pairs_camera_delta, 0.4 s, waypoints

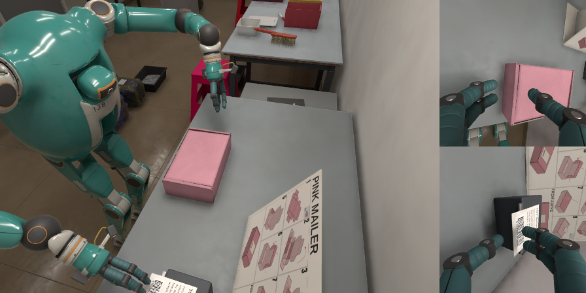R -184 313 605, 79 58 21, 53 -47 -71, 27, tips 0 -22 146, 12 22 147, -12 23 146. L -2 -144 952, 15 94 29, -21 32 -92, 44, tips 0 31 145, 12 -30 147, -12 -30 147. Base. Camera 726, -3 -71 -70

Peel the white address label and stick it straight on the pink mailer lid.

R: position x=+14 y=+5 z=-1 rotation rx=+0.0 ry=-0.1 rz=+0.2 grip=-17 thumb thumb_x=+0 thumb_y=+10 thumb_z=+0 index index_x=+0 index_y=-10 index_z=+0 middle middle_x=+0 middle_y=-8 middle_z=+0 | L: position x=+0 y=+1 z=+2 rotation rx=+0.0 ry=-0.1 rz=+0.1 grip=-1 thumb thumb_x=+0 thumb_y=-1 thumb_z=+0 index index_x=+0 index_y=+0 index_z=+0 middle middle_x=+0 middle_y=+0 middle_z=+0 | base forward=+1 left=+0 turn_left=+0.0
